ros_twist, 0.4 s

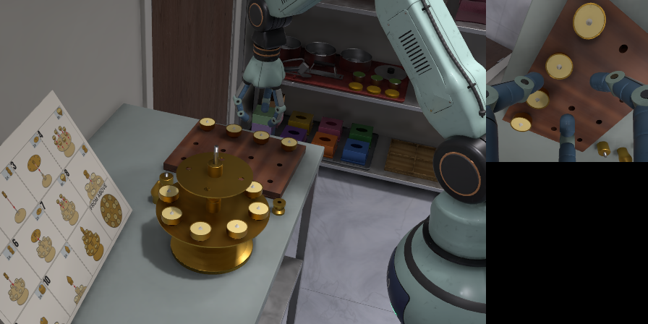R 334 -406 106, 0 1 -100, 27 96 1, 55, tips 0 -36 146, 30 18 147, -30 18 146. Base. Camera 394 942 901, -2 -82 -57, -100 -2 6

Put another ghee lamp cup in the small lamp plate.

twist: {linear: {x: -0.015, y: -0.024, z: -0.094}, angular: {x: 0.01, y: 0.01, z: -0.03}}
gripper: {position: 0.055}
thumb: {thumb_x: 0.000, thumb_y: 0.000, thumb_z: 0.000}
index: {index_x: 0.000, index_y: 0.000, index_z: 0.000}
middle: {middle_x: 0.000, middle_y: 0.000, middle_z: 0.000}
cmd_vel: {linear: {x: 0.000, y: 0.000}, angular: {z: 0.000}}
